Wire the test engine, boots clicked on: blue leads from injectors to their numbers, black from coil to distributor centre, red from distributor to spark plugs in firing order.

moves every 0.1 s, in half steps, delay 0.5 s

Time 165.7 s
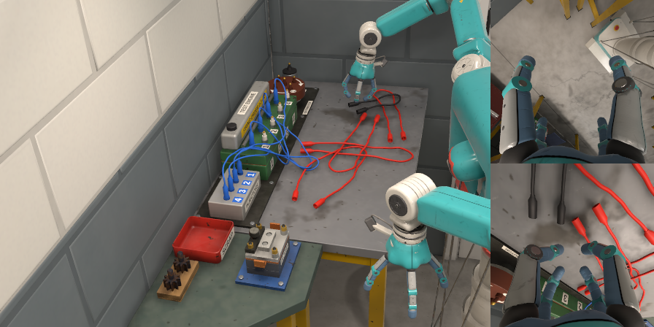C534 R571744714483599499474495404039t500474623i526500623m500526623r474500623e642658696 L557720471500600500504499600126t500573623i573500623m500427623r427500623e604654418

hold
hold
hold
R501514502500502500500
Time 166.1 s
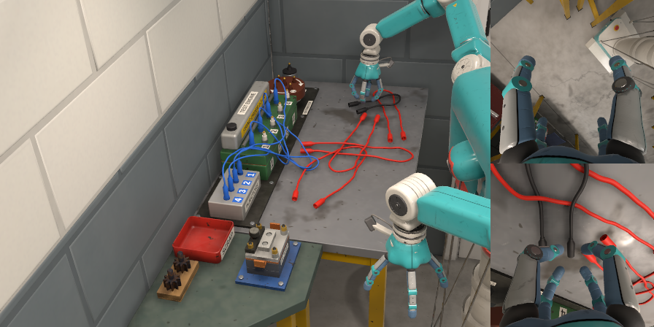C534 R578752724491599496462493408039t500474623i526500623m500526623r474500623e639661698 L557720471500600500504500600126t500573623i573500623m500427623r427500623e605654418

R500530503
R498536501
R500532500
R502522499
R500512500
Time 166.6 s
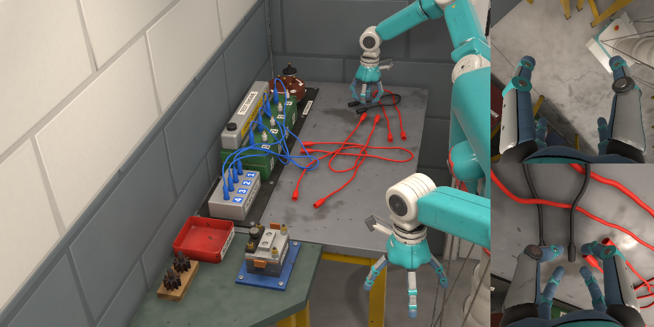C534 R578753725491600496461493408039t500474623i526500623m500526623r474500623e638662699 L557720471500600500504500600126t500573623i573500623m500427623r427500623e604654418

hold
hold
hold
Rm500501501
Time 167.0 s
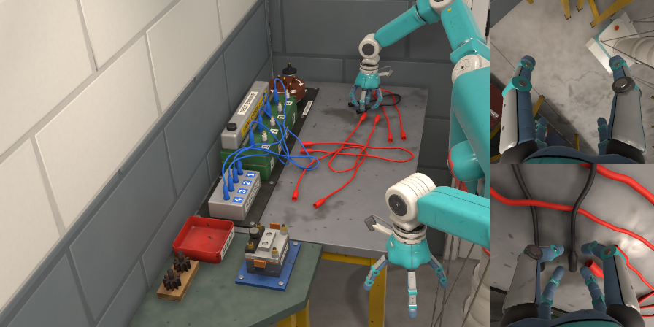C534 R578761725491600496461493408039t500474623i526500623m500526623r474500623e636666700 L557720471500600500504500600126t500573623i573500623m500427623r427500623e604654418

hold
R500500500m500502501
hold
hold
